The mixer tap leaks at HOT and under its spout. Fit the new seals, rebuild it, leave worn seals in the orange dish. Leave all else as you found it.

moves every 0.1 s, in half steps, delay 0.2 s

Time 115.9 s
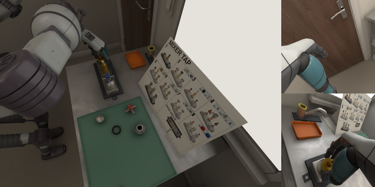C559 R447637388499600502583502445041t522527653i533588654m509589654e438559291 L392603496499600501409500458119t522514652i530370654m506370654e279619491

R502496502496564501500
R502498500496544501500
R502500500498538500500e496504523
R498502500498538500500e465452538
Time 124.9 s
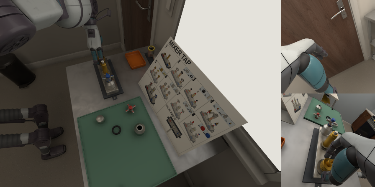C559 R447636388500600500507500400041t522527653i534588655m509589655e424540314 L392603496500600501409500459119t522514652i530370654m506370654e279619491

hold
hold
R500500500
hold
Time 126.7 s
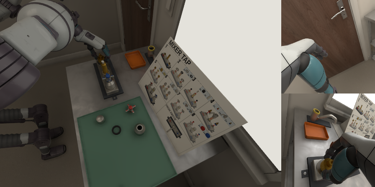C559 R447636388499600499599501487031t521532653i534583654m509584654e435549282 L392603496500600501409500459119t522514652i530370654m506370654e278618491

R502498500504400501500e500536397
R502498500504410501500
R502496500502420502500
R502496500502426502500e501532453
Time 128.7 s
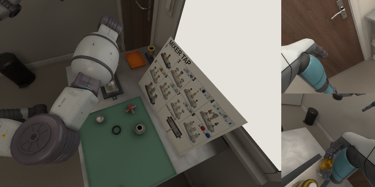C559 R447636388500600500426500567031t522533653i534584654m509584654e444591265 L392603496500600501409500458119t522514652i530370654m506370654e278618491

R500498500500508500500t500499500i500501500m500501500
R500498500500518500500
R500500500500546500500t500500499i500501500m500501500
R500500500500576500500t500499500i500501500e490474435
R498498498502586502500t500498500i500503500m500503500e484456426
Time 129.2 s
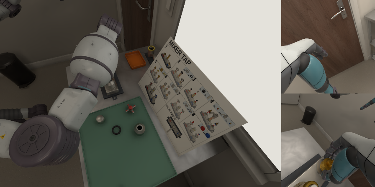C559 R447636388500600500432501574035t521530653i535586655m509586655e444590262 L392603496500600501409500459119t522514652i530370654m506370654e278618491

R498496498502582502500i500503500
R498496500502578500500
R498502500502576500500t500499500i499500500
R498500500504574499500e486450478
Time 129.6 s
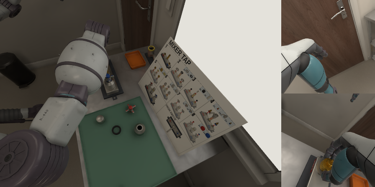C559 R447636388499600499483501599040t521528653i535589655m509588655e441580251 L392603496500600501409500459119t522514652i530370654m506370654e278618491

R498500500502572500500
R498500500502574498500e501500506 Le502504500
R498500500500578498500
R500502500500582500500
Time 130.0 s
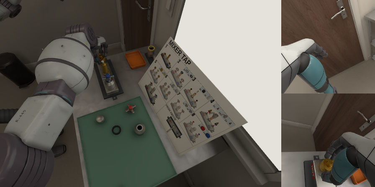C559 R447636388499600499529501596040t521528653i534588655m509589655e440573248 L392603496500600501409500459119t522514652i530370654m506370654e278618491

R500500502500590498500
R500500502500596498500
R498500502498604498500e508470600
R498500502498608498500
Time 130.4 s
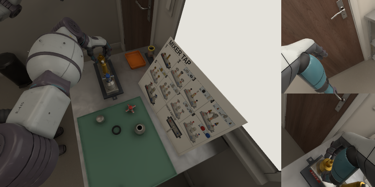C559 R447636388498600500576501565040t521528653i534588655m509589655e441573255 L392603496500600501409500458119t522514652i530370654m506370654e278618491

R498500502496612499500e501478625
R498502502496612501500e489456625
R498502502496612501500e469412626
R498500502496610499500e456398622
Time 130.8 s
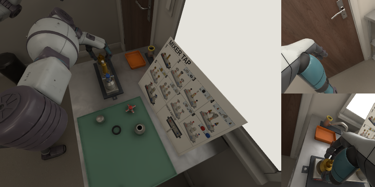C559 R447636388499600502600501496040t521528653i534588655m509589655e442569275 L392603496500600501409500458119t522514652i530370654m506370654e278618491

R498496500494612499500e450408617
R500496500496610501500e462450595
R502498500496590501500
R504500499496564501500e492506540
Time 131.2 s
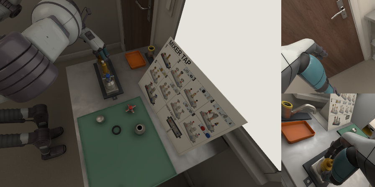C559 R447636388500600502569502427040t521528653i534588655m509589655e435553297 L392603496500600501409500458119t522514652i530370654m506370654e278618491

R502502498498546502500e489492530
R496500501498540502500e471460537
R496500501498540500500e440414556
R498496502498534500500e432410557
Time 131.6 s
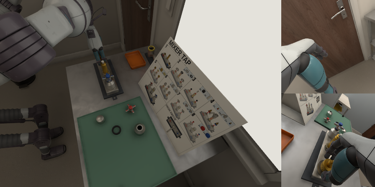C559 R447636388500600501521501402040t521528653i534588655m509589655e431548309 L392603496500600501409500459119t522514652i530370654m506370654e278618491

R502494502500520500500
hold
hold
hold
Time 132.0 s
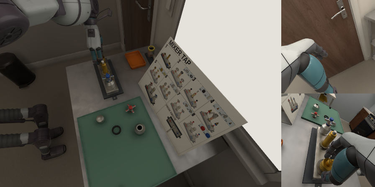C559 R447636388500600500502500400040t521528653i534588655m509589655e422537316 L392603496500600501409500458119t522514652i530370654m506370654e278618491

hold
hold
hold
R500500500
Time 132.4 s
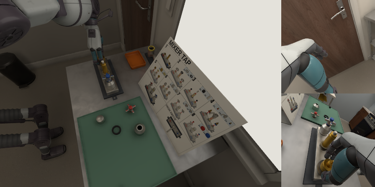C559 R447636388500600500502500400040t521528653i534588655m509589655e422537316 L392603496500600501409500459119t522514652i530370654m506370654e278618491

hold
R498500502
hold
hold
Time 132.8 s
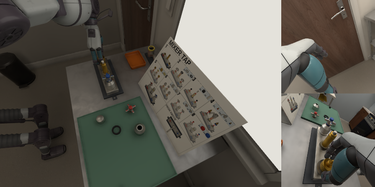C559 R447636388500600500502500400040t521528653i534588655m509589655e422537316 L392603496500600501409500458119t522514652i530370654m506370654e278618491

R500500500500498500500t500501500i500498500m500498500
R500500500500494500500t500505500i500495500m500495500
R500500500500478500500i500495500m500495500e510506484
R500500500500456500500t500504500i500499500m500494500e520514471
